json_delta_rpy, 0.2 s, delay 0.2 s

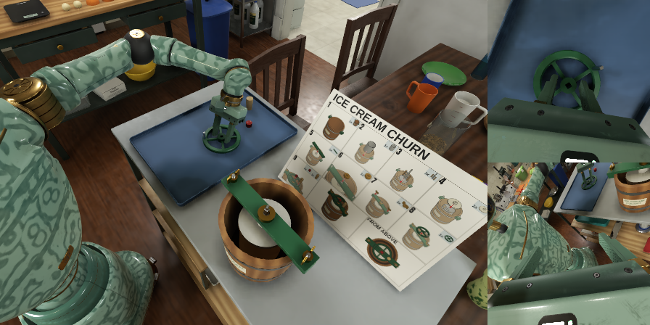R 356 -191 347, -15 82 -55, 93 -7 -37, 110. L 486 433 25, -20 -32 -93, -87 49 1, 42. Base. Camera 607 -191 686, -4 62 -78, 99 11 4

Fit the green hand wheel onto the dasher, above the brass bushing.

{"left": {"position": {"x": 0.1, "y": 0.6, "z": -0.7}, "grip": 0.02}}
